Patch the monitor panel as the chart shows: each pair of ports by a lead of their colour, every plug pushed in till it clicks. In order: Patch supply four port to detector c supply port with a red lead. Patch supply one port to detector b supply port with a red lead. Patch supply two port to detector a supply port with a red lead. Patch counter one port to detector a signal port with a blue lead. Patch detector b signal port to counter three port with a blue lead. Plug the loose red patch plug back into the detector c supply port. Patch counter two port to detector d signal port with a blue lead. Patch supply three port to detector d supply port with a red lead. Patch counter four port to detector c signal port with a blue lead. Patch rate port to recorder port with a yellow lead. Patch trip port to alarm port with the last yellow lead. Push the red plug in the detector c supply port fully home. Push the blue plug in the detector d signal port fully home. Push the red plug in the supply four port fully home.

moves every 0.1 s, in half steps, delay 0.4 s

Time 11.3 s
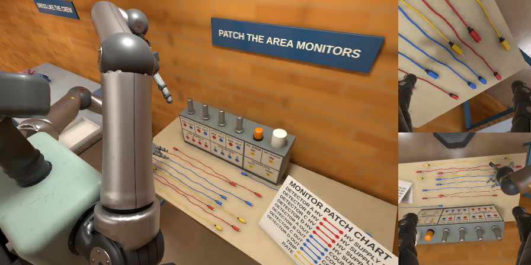C542 R452605419501600499419501559126t500424645i523601630m500574647r477601630e466542344 L409736461482595527403486481126t500576645i523398629m500426647r477398629e365620443

L514482524519490495500e533492494
L514482522517490495500e532492495
L511484518515492495500e528492495
L508486513513494496500e518496497
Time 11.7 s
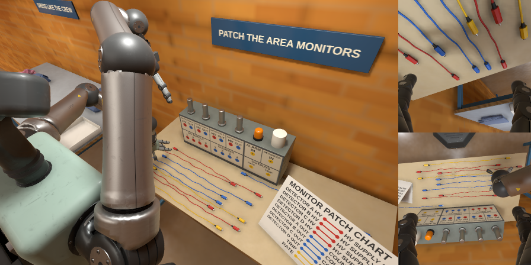C542 R452605419501600499419501559126t500424645i523601630m500574647r477601630e466542344 L413733469480589542406494467126t500576645i523398629m500426647r477398629e375616443

L508488509510496496500e514496498
L505492503506498499500e510500498
L502494502e508500499
L502498498502500500500
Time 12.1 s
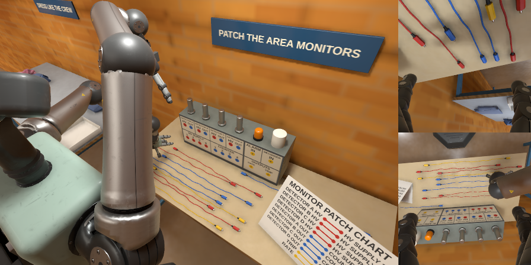C542 R452605419501600499419501559126t500424645i523601630m500574647r477601630e466542344 L415730474480584551408502460126t500576645i523398629m500426647r477398629e380614442

hold
hold
hold
hold
